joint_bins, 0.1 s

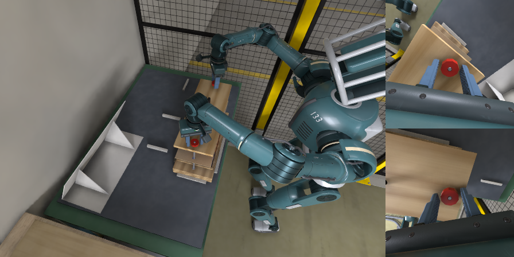R joints 108 41 -92 88 -76 100 -147, 493 -207 272, 0 1 -100, 28 -96 -1, 43. L joints 122 22 -120 70 -57 86 148, 547 152 272, 0 0 -100, 95 32 0, 43. Torso joints 368. Base. Camera 500 631 985, 7 -60 -79, -99 -13 1

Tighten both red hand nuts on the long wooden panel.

128 128 128 128 127 128 116 99 130 127 124 128 131 126 137 99 128 128 128 128
